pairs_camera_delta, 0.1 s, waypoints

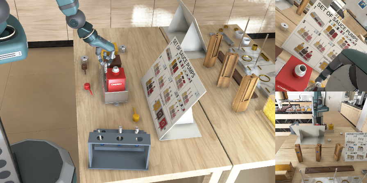R -139 -126 1237, -6 77 63, 100 5 4, 3, tips 15 33 124, 16 58 126, 7 44 63. Base. Camera 1723, 7 -77 -64

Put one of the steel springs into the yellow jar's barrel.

position x=+0 y=-67 z=+53 rotation rx=+1.2 ry=-8.3 rz=-6.4 grip=-3 thumb thumb_x=+0 thumb_y=+7 thumb_z=-2 index index_x=+1 index_y=-7 index_z=-3 middle middle_x=+0 middle_y=+0 middle_z=+0 | base forward=+0 left=+0 turn_left=+0.0
